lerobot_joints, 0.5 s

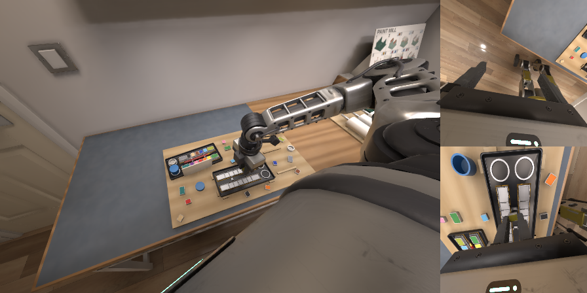R joints 72 73 -105 129 -115 69 -24, 290 -279 62, -1 0 -100, -100 10 0, 18. L joints 104 79 -79 130 -72 107 -126, 300 300 321, 0 0 -100, 0 -100 0, 110. Torso joints 465. Base. Head -34 50. Camera 104 -43 534, 53 -36 -77, -56 -83 0
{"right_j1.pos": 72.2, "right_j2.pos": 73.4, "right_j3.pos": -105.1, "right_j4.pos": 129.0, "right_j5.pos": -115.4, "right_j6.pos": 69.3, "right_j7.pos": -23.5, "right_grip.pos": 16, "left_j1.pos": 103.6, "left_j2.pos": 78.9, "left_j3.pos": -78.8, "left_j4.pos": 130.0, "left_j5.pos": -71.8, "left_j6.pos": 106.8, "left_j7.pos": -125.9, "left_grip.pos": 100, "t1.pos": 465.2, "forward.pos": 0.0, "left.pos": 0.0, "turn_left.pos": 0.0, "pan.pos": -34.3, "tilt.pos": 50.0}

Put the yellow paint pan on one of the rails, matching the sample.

{"right_j1.pos": 70.5, "right_j2.pos": 59.6, "right_j3.pos": -102.0, "right_j4.pos": 122.3, "right_j5.pos": -114.6, "right_j6.pos": 71.8, "right_j7.pos": -7.3, "right_grip.pos": 0, "left_j1.pos": 103.6, "left_j2.pos": 78.9, "left_j3.pos": -78.8, "left_j4.pos": 130.0, "left_j5.pos": -71.7, "left_j6.pos": 106.7, "left_j7.pos": -125.9, "left_grip.pos": 100, "t1.pos": 465.2, "forward.pos": -0.1, "left.pos": 0.0, "turn_left.pos": 0.0, "pan.pos": -34.2, "tilt.pos": 50.0}
